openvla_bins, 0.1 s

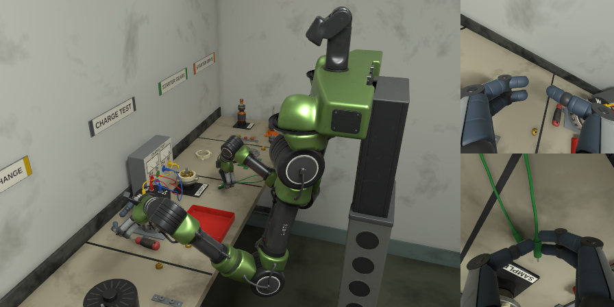R -17 145 1806, 2 90 45, 41 40 -82, 5, tips 0 -12 127, 12 10 130, -12 11 130. L -335 203 1196, -80 39 45, 8 -68 73, 25, tips 0 22 129, 12 -21 130, -12 -21 130. Base. Camera 964, -2 -90 -44

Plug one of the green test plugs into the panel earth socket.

128 128 128 128 128 128 0 128 128 128 128 128 128 128 128 128 128 128 128 128 128 128 51 128 128 128 128 128 128 128 128 128 128 128 128
